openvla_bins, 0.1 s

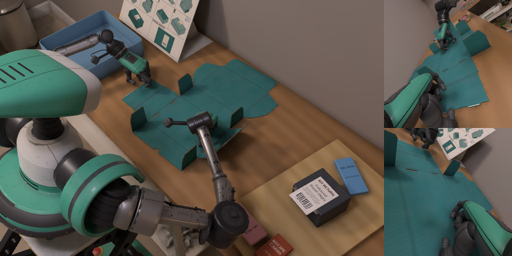R 34 27 1500, 7 63 77, 10 -77 63, 29, tips 15 17 107, 16 78 108, 6 44 74, -10 40 66, -22 39 60. L -193 -157 1651, 19 70 69, -85 -24 47, 28, tips 17 -17 107, 16 -77 107, 6 -43 74, -10 -40 66, -21 -39 60. Base. Camera 1157, -6 -65 -76

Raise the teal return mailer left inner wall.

128 128 128 128 128 128 83 128 128 128 128 128 128 128 128 128 128 128 128 128 128 128 128 131 130 128 128 128 76 128 128 128 128 128 128 128 128 128 128 128 128 128 128 128 128 128 128
